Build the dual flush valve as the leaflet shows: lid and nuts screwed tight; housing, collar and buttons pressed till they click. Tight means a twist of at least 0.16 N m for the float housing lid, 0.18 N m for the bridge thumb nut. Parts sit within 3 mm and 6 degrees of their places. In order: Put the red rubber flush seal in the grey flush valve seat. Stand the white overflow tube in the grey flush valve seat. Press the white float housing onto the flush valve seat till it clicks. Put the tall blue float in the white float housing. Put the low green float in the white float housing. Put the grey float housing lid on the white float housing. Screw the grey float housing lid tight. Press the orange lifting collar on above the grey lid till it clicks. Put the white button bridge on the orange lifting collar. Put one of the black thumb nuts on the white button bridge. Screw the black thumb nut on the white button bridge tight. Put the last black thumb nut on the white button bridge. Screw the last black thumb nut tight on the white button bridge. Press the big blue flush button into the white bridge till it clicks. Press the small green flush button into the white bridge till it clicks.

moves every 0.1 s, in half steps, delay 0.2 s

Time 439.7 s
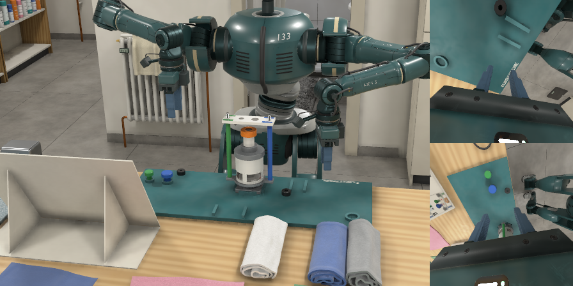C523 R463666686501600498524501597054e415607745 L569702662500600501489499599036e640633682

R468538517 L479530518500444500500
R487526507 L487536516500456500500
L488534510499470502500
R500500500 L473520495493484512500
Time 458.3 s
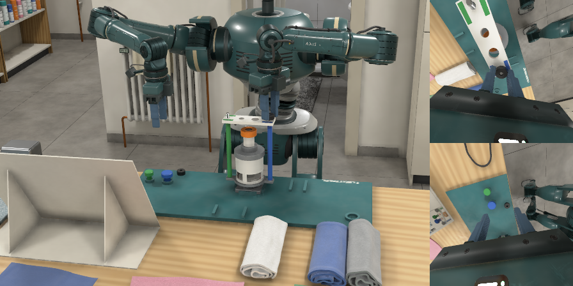C523 R455673691501600499524501597054e410613752 L531663662500600501587500549025e606619670

L500500500500612500500
L500500500500614500500
L500500500500614500500e499512497
L500500500500614500500
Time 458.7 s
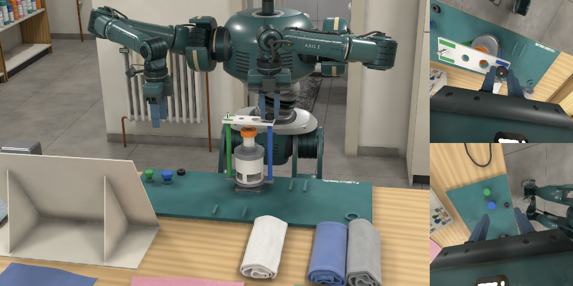C523 R455673691501600499524501597054e410613752 L531663662500600501595501468025e605623669

L500500500500614500500
L503500499500606500515e503508499
L503500499500568500509
L500500500500520500500
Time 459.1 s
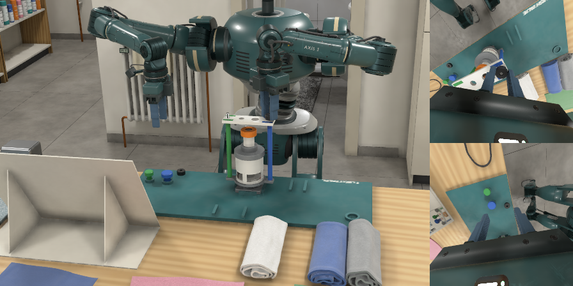C523 R455673691501600499524501597054e410613752 L531663662500600501541501409028e605625668

L497500501500460500500
L500502500500412500500
L500500500500390500500e505490503
L500500500500388500500
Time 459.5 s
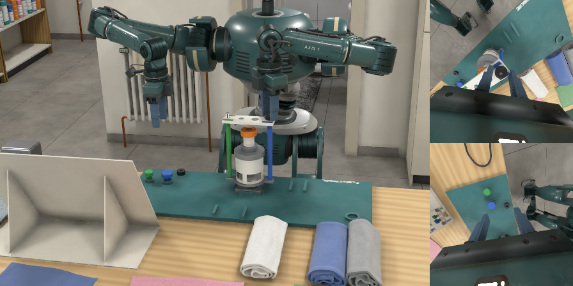C523 R455673691501600499524501597054e410613752 L531663662500600501550501414034e605625668

L500498500500388500500e503484504
L500500500500386500500
L500500500500386500500
L500500500500386500500e504482505
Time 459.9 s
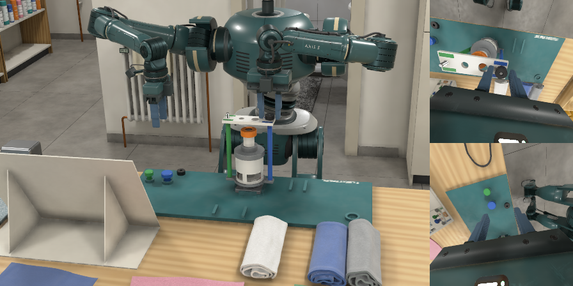C523 R455673691501600499524501597054e410613752 L531663662500600501599500489034e605622669

L500500500500386500500
L500500500500386500500
L500500500500388500500e502482505
L500500500500388500500
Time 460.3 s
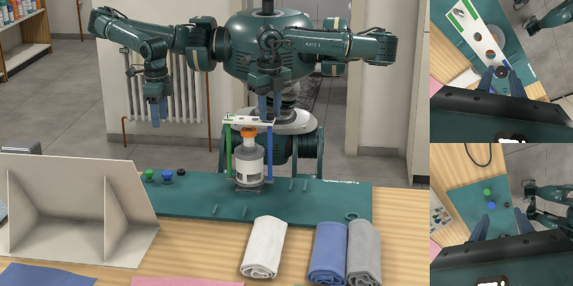C523 R455673691501600499524501597054e410613752 L531663662500600501574499567034e606619670

L500498500500386500500
L499500502500386500500e502484505
L500500500500388500500
L500500500500388500500e501480507
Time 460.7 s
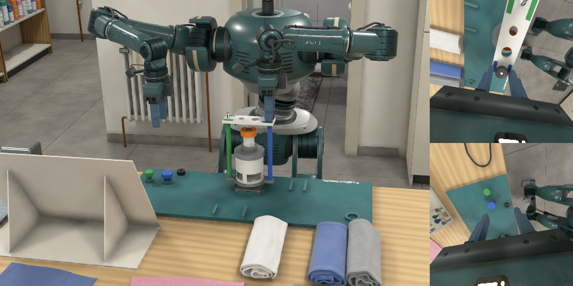C523 R455673691501600499524501597054e410613752 L531663662500600501510499599034e606616671

L500500500500386500500
L500500500500386500500
L500500500500388500500e501478507
L500500500499388502500
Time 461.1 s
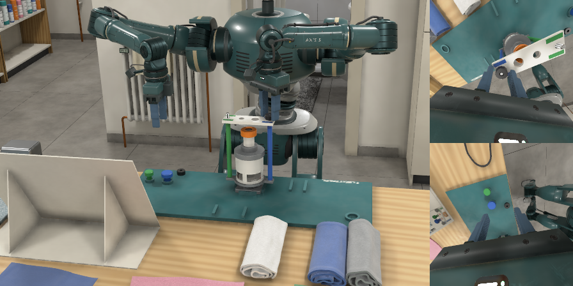C523 R455673691501600499524501597054e410613752 L531663662500600501426499567034e606611672

L499500502500386500500
L500500500502386501500e499478511
L498498499500386500500
L500498500500386500500
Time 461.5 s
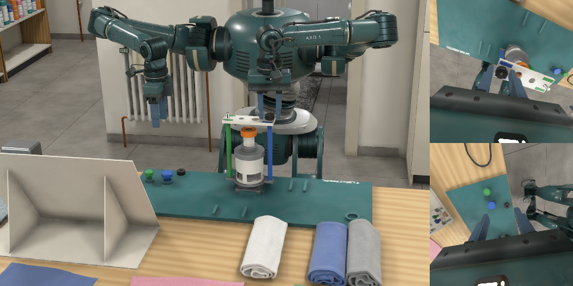C523 R456673691501600499524501597054e410613752 L531663662500600501401500490034e606606674

L500500500500388500500e498474512
L500500500500388500500
L499500502500388500500
L499500502500394500466e495474513
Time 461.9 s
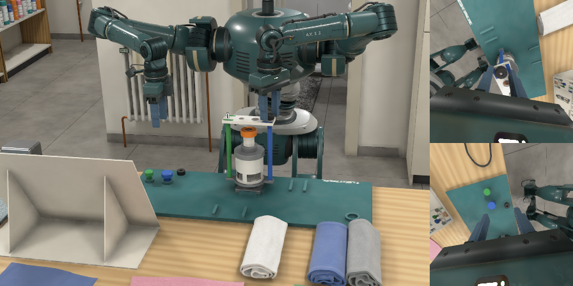C523 R456673691501600499524501597054e410613752 L531663662500600501441501419034e605601677

L500500500500430500500
L500500500500472500500
hold
hold
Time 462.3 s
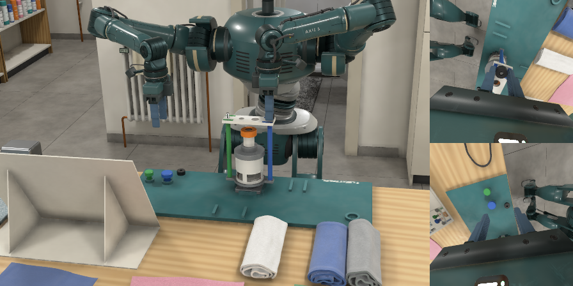C523 R455673691501600499524501597054e410613752 L531663662500600501489501401025e604597679

hold
L500500500500500500500
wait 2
L500500500500546500500
L500500500500592500500
L501502498500612500500e507524488
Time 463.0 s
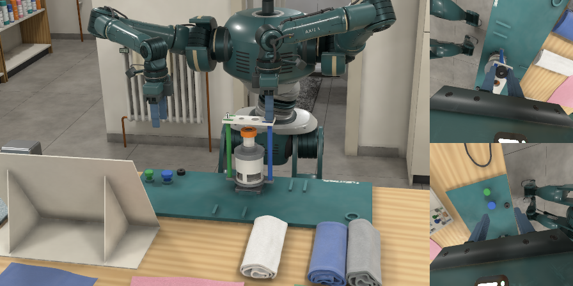C523 R455673691501600499524501597054e410613752 L531663662500600501477501403025e605598678

L501502498500614500500
L500500500500614500500
L501500498500612500500e506524489
L501502498500612500500
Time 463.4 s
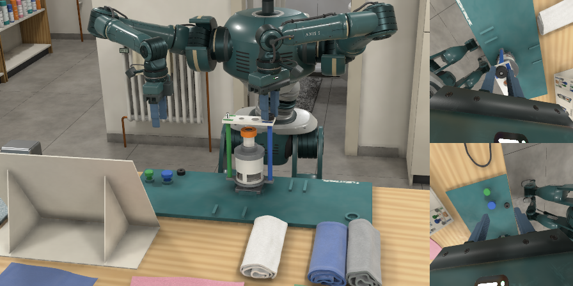C523 R455673691501600499524501597054e410613752 L531663662500600501418501443025e605602676

L500502500500614500500
L500502500500614500500e502520492
L501502498500614500500
L500502500500612500500
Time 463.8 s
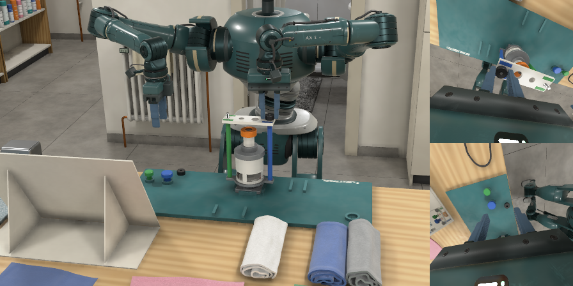C523 R455673691501600499524501597054e410613752 L531663662500600501403500522025e606608673

L500502500500612500500e501518494
L500502500500614500500
L498502499500614500500
L498502499500614500500e498516495
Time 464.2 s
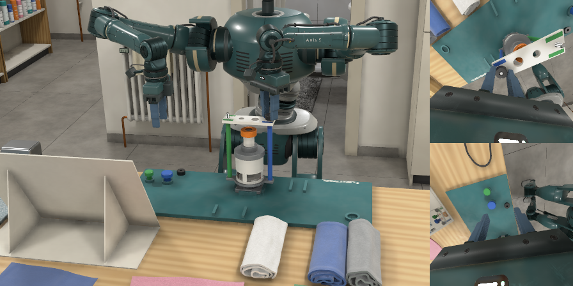C523 R456673691501600499524501597054e410613752 L531663662500600501461499592025e606613672

L500502500500614500500
L500502500500614500500
L500502500500612500500e500516496
L500502500500612500500
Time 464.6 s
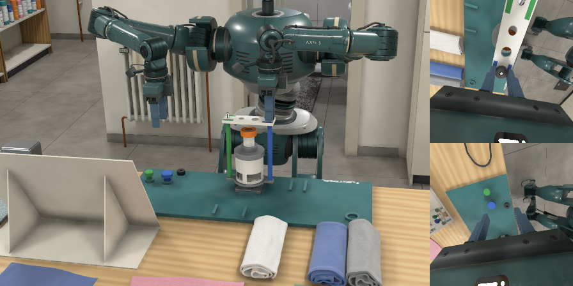C523 R455673691501600499524501597054e410613752 L531663662500600501532499595025e606616671

L500502500500614500500
L500502500500614500500e497514496
L500502500500614500500
L500502500500614500500
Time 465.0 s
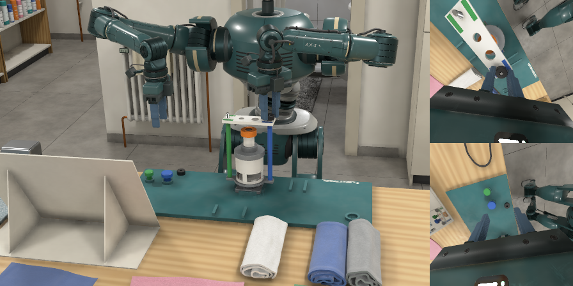C523 R455673691501600499524501597054e410613752 L531663662499600501596500530025e606620669

L500502500500614500500e497512496
L500502500500612500500
L500502500498612499500
L500502500498614499500
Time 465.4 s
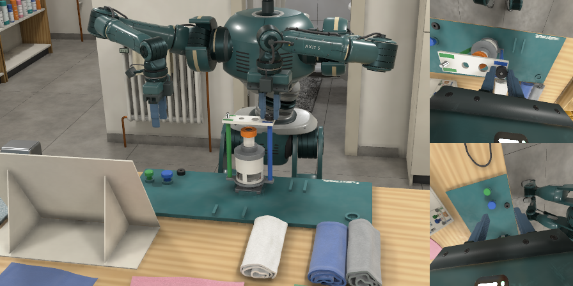C523 R455673691501600499524501597054e410613752 L531663662499600501591501458025e605623669

L503502499500606500514e498506499
L503502499500570500509
L501502498500522500500
L500500500500462500500
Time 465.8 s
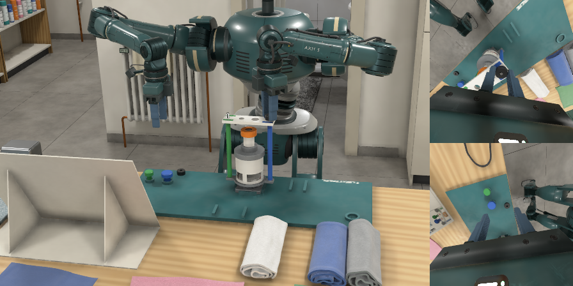C523 R455673691501600499524501597054e410613752 L531663662500600501535501406030e605625668

L500500500500414500500
L500498500500392500500
L500500500500388500500e503484504
L499500502500390500500
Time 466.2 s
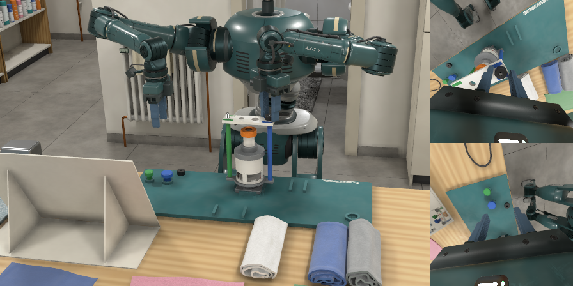C523 R455673691501600499524501597054e410613752 L531663662499600501566501425034e605625668

L500498500500390500500
L500500500500390500500e501486503
L500500500500388500500
L500500500500390500500e500480504
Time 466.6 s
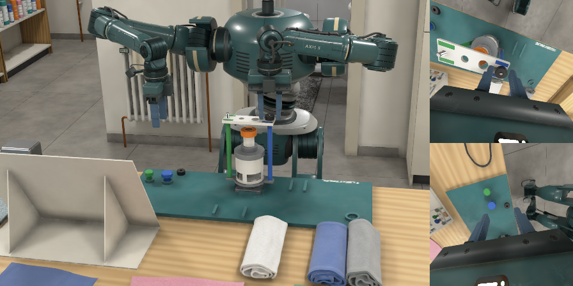C523 R455673691501600499524501597054e410613752 L531663662499600501600501507034e606621669

L500500500500390500500
L500500500500390500500
L500500500500390500500
L500500500500390500500e502482505
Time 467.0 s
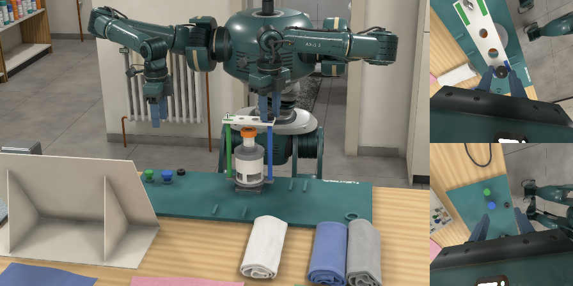C523 R455673691501600499524501597054e410613752 L531663662500600501571500571034e606619670

L500500500500388500500
L499500502500388500500
L500498500502390501500e501480507
L500500500502390501500
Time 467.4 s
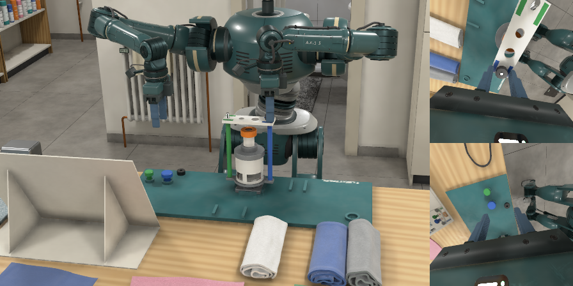C523 R455673691501600499524501597054e410613752 L531663662500600501496499600034e606616671

L500500500500390500500
L500500500500390500500e499480506
L500500500500390500500
L499500502500390500500
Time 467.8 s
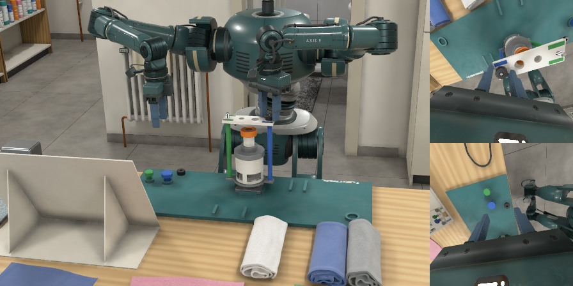C523 R455673691501600499524501597054e410613752 L531663662500600501425499566034e606612672

L499500502500390500500e500478509
L500500500500390500500
L500498500500390500500
L500500500500390500500e498476512
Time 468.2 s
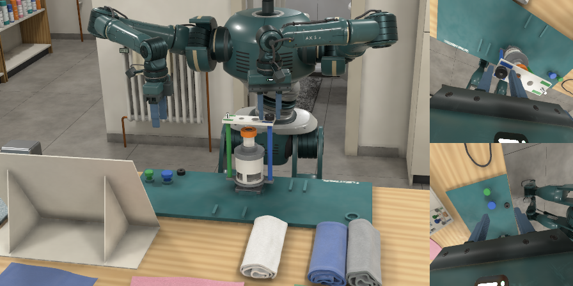C523 R455673691501600499524501597054e410613752 L531663662500600501400500491034e606608674

L500500500500396500466
L500500500500432500500
L500500500500472500500
hold
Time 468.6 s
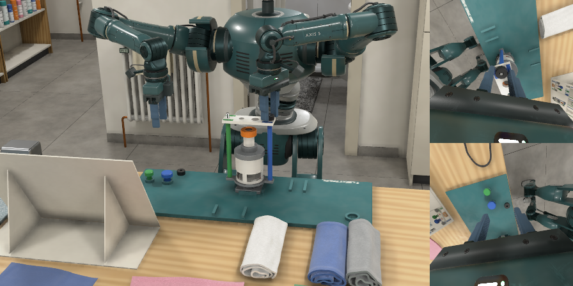C523 R455673691501600499524501597054e410614752 L531663662500600501435501424026e605603676

hold
L500500500500546500500
L500500500500592500500e505516491
L501500498499610502500
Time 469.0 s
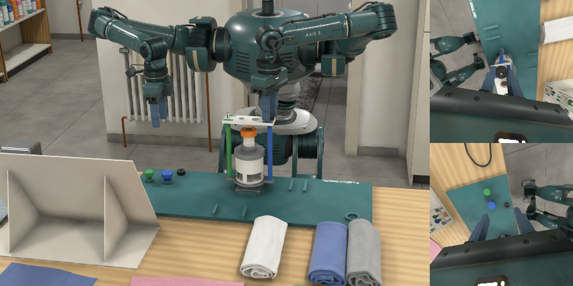C523 R455673691501600499524501597054e410613752 L531663662500600501430501429025e605603676

L501500498500610500500
L501500498500610500500e502522492
L500500500500610500500
L500500500500610500500
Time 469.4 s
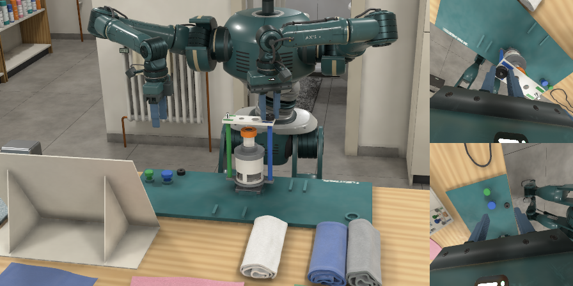C523 R455673691501600499524501597054e410613752 L531663662500600501400500492025e606607674

L500500500500612500500e502518492
L501500498500612500500
L500500500500610500500
L500500500500610500500e500516496
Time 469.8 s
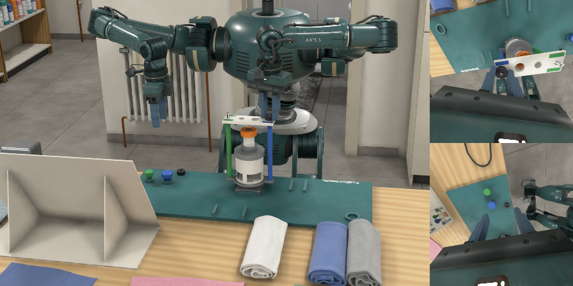C523 R455673691501600499524501597054e410613752 L531663662500600501434499575025e606612672

L500500500500612500500
L500500500500612500500
L500500500500610500500e500514496
L500500500500610500500
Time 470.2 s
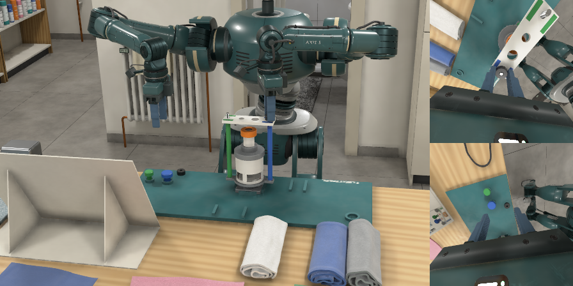C523 R455673691501600499524501597054e410613752 L531663662500600501499499600025e606615671

L500500500500612500500
L500500500500612500500e497514496
L500500500500610500500
L500500500500610500500
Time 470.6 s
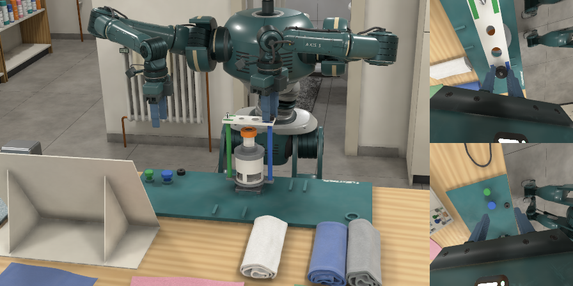C523 R455673691501600499524501597054e410613752 L531663662499600501579500561025e606619670

L500500500500612500500e497512496
L500500500500612500500
L500500500498610499500
L500500500500610500500e501510498
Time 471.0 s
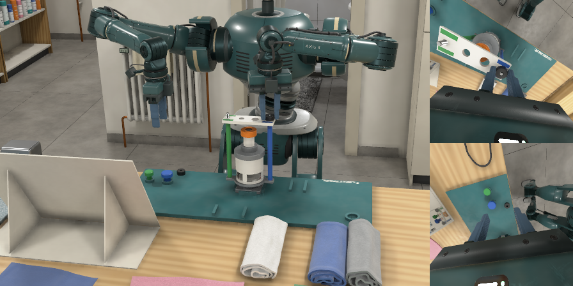C523 R455673691501600499524501597054e410613752 L531663662499600501600501494025e606622669

L500500500500612500500
L500500500500612500500
L501500498500604500514
L503500499500568500509
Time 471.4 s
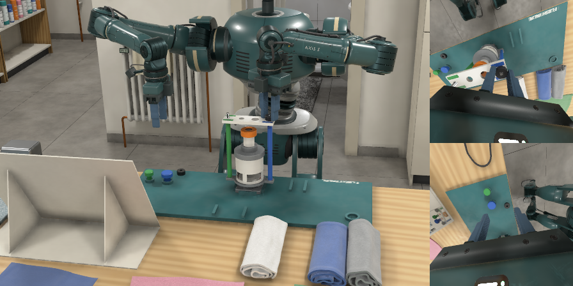C523 R455673691501600499524501597054e410613752 L531663662499600501564501423025e605624669

L500500500500520500500
L500502500500460500500e499488502
L500502500500414500500
L500500500500394500500
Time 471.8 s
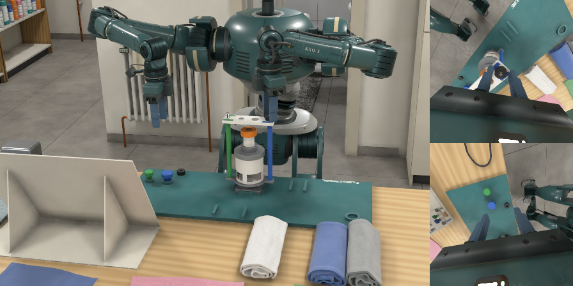C523 R456673691501600499524501597054e410613752 L531663662499600501533501406034e605626668

L499500502500390500500e501486503
L500500500500390500500
L500498500500390500500
L500500500500390500500e503486504
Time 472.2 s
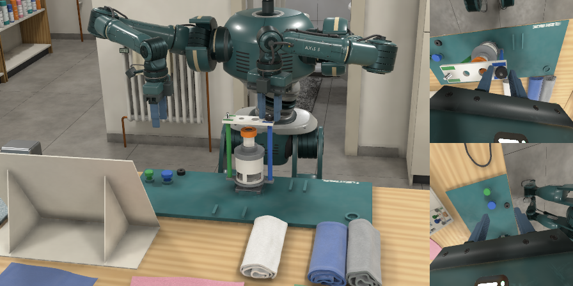C523 R455673691501600499524501597054e410613752 L531664662500600501590501456034e605624669

L500500500500390500500
L500500500500390500500
L500500500500390500500e503484504
L500500500500390500500
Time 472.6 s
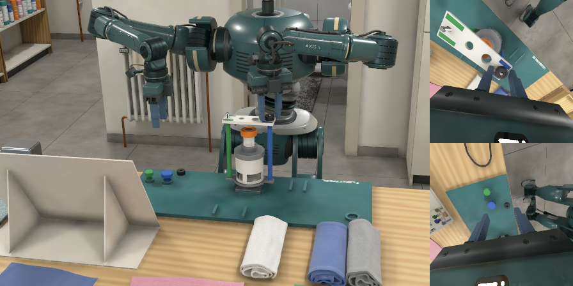C523 R455673691501600499524501597054e410613752 L531663662500600501594500535034e606621669

L500498500500390500500
L500500500500390500500e502484505
L500500500500390500500
L500500500500390500500
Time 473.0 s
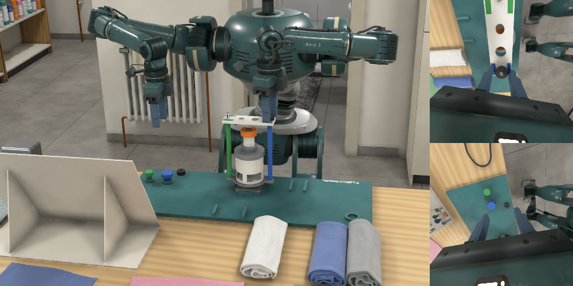C523 R456673691501600499524501597054e410613752 L531664662500600501530499595034e606617670

L499500502502390501500e502482505
L500500500500390500500
L500498500500390500500
L499500502500390500500e501480507
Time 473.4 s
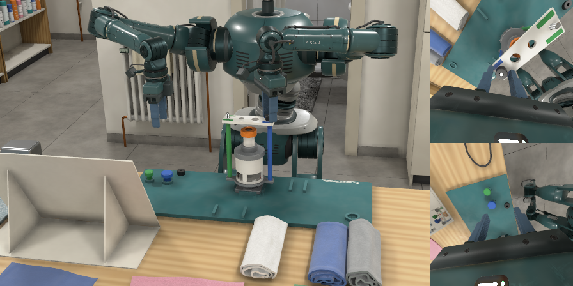C523 R455673691501600499524501597054e410613752 L531664662500600501451499587034e606613672

L500500500500390500500
L500500500500390500500
L500500500500390500500e500478509
L500500500499390502500
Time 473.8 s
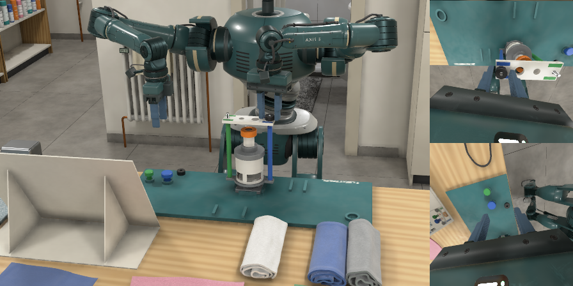C523 R455673691501600499524501597054e410613752 L531664662500600501403500524034e606610673

L500500500499390502500
L500500500500390500500e499476511
L500498500502396501466
L500498500500432500500
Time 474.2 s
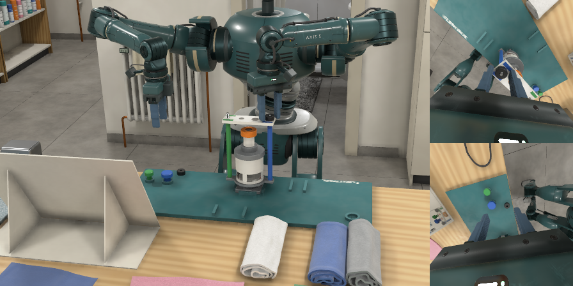C523 R456673691501600499524501597054e410613752 L531664662500600501416500446034e606605675

L500500500500472500500
hold
hold
L500500500500544500500
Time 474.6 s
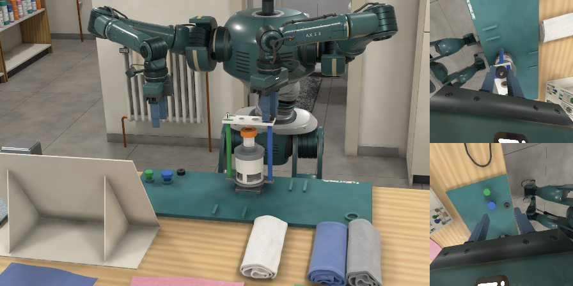C523 R456673691501600499524501597054e410613752 L531663662500600501437501423024e606603676

L500502500500588500500e502518492
L500502500500604500500
L500502500500604500500
L500502500500604500500e502518492
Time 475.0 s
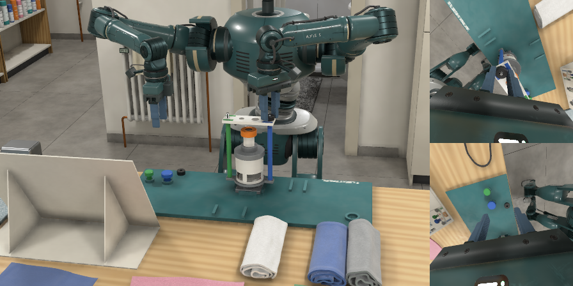C523 R456673691501600499524501597054e410613752 L531663662500600501411500454024e606605675

L500502500500604500500
L500502500500604500500
L501502498500606500500e501518494
L500502500500606500500
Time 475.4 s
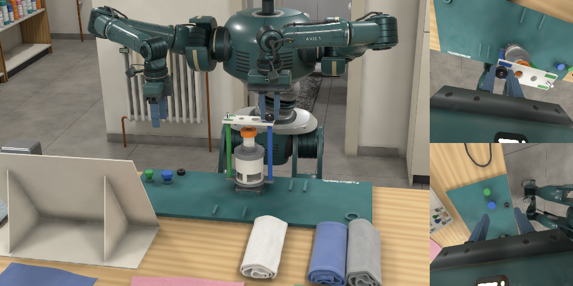C523 R455673691501600499524501597054e410613752 L531663662500600501407499538024e606610673

L500502500500604500500
L500502500500604500500
L500502500500604500500e500514496
L500502500500606500500
